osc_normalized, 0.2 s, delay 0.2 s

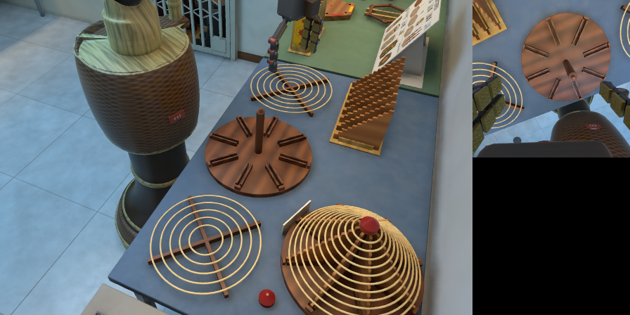R 496 178 335, 0 -1 -100, 5 -100 1, 127. Base. Camera 987 -455 825, -50 46 -73, 68 74 0

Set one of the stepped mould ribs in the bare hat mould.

[0.172, 0.231, 0.002, 0.008, 0.009, 0.105, -0.08, 0.000, 0.000, 0.000]
